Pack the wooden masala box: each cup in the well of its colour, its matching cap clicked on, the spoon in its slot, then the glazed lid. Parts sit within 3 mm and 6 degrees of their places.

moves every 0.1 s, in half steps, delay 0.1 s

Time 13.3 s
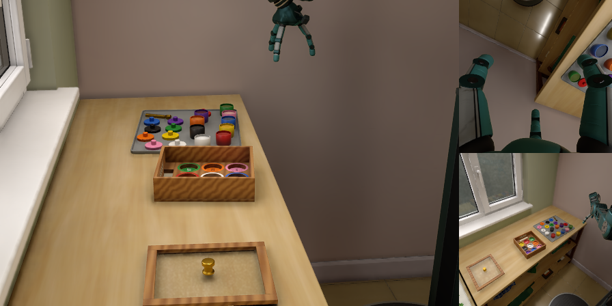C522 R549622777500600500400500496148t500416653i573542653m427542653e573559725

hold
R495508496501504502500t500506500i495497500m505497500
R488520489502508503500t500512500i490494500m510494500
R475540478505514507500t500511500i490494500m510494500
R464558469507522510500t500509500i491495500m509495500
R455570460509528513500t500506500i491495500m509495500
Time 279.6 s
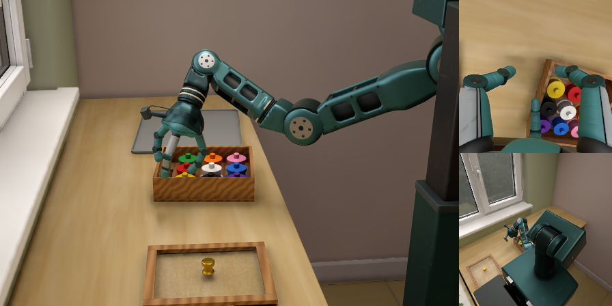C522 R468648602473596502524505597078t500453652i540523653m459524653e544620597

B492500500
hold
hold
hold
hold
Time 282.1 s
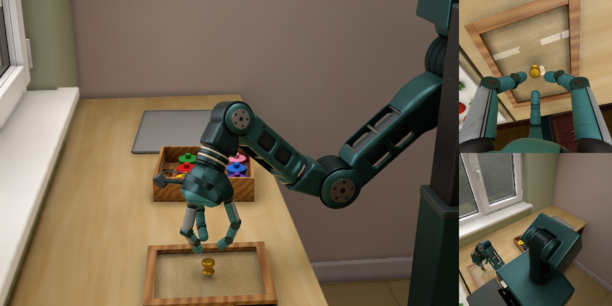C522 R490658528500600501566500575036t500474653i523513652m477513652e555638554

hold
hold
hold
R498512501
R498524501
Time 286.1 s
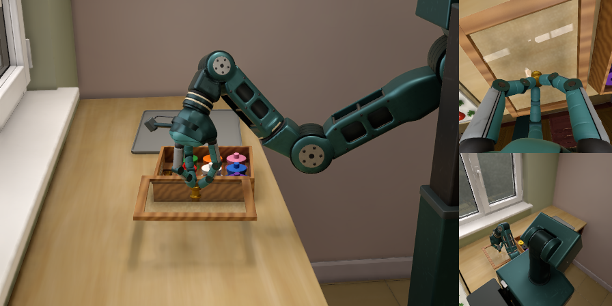C522 R482641573500600500568500573010t500492649i514508651m486508651e544625581

R496498610500504500500
R502498611
R505498609502502499500
R506498610
R509498611501502502500
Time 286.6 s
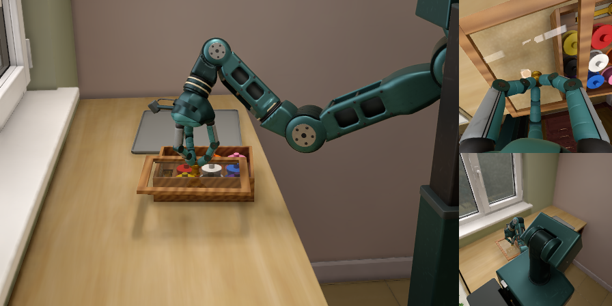C522 R481641602500600500570500572010t500492649i514508651m486508651e545619597

R513498610501504502500
R517498608
R518502602500502500500
R516506593
R512514567
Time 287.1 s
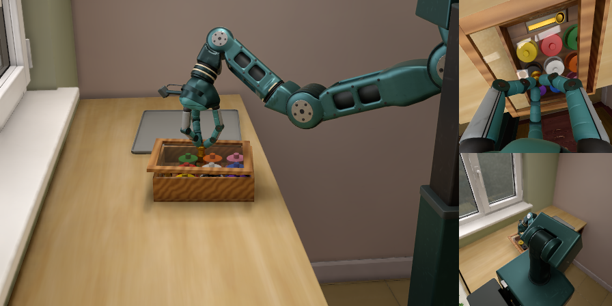C522 R484642631500600500571500570010t500492649i514508651m486508651e548611612

R507518539
R503512515
hold
hold
hold
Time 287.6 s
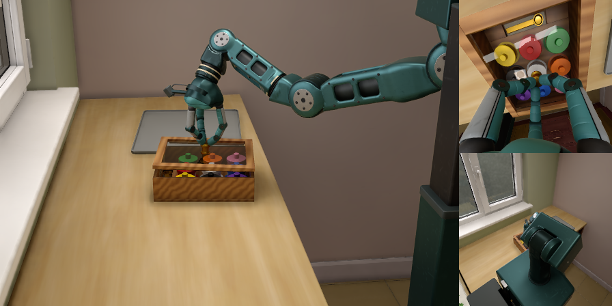C522 R485645638500600500572500570010t500492649i514508651m486508651e549609615

hold
R502502499503500500500
R503506498505496504500
R505508497506494505500
R505508497506494505500
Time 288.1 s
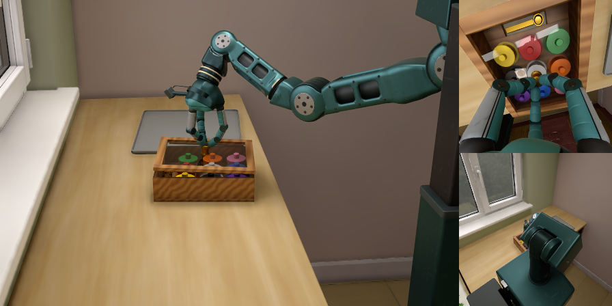C522 R486646638497600503570500572010t500492649i514508651m486508651e550613614

R503512498505496504500
R502516499
R502518499
R499522498t500510495i477487483m523487483
hold
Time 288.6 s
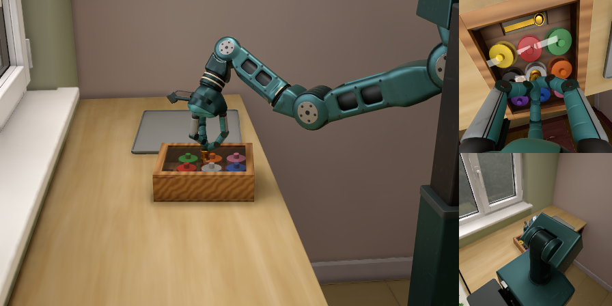C522 R486649638495600505569499573000t500500644i508505648m492505648e552616613

Rt500490508i503502504m497502505
Rt500491508i502501504
Rt500493507i501500503m498501504
Rt500499504i499499502m500500503
R500518500t500501502i498499501m501500502
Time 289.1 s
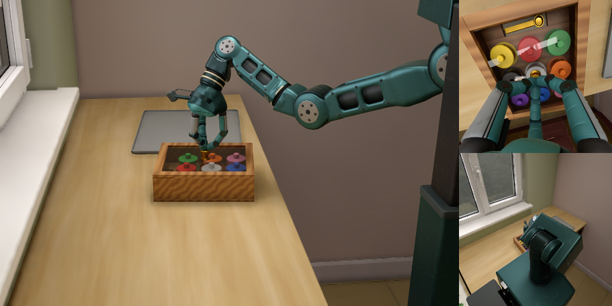C522 R486648638495600506569500573000t500495651i509505652m491505651e551616613

R500508500i497498500m502499501
R501496502500500497500i495497500m503498501
R501484502
R503474500i496497498m504498499
R503478500t500513493i483490488m516491489
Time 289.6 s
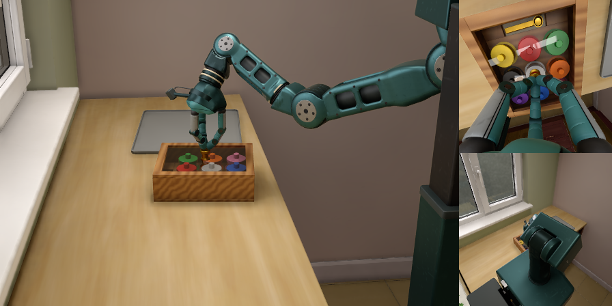C522 R486645638496600506568499573000t500494653i508505654m492505654e551614613

Rt500522486i472484478m527485479
R500500500t500527481i467481470m532481471
Rm531482472
R500500500
R500490500t500520486i475485478m524486479
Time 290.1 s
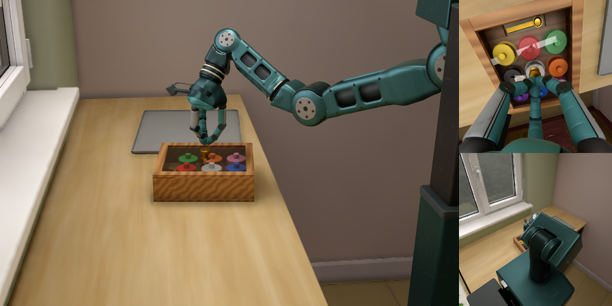C522 R486644638496600506568499573000t500495652i506503653m494504652e551614613

R500476500t500500494i494496491m506497492
R500460500t500481500i513508499m487508500
R500446500t500481500i518511501m482511501
R500440500t500482502m483510503
R502438499t500492501m491505502
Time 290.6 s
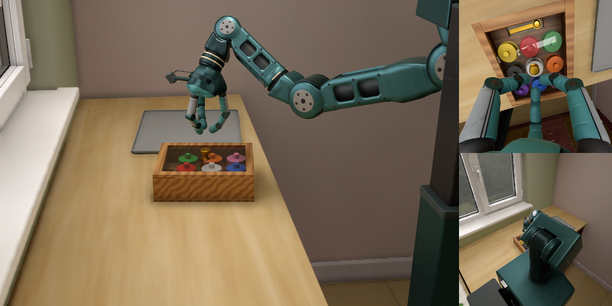C522 R486633638496600506569499573032t500476651i521512652m479512652e548608615

R503448500i503502501
R501458502
R500476500
R500490500i499500500
Rt500501500
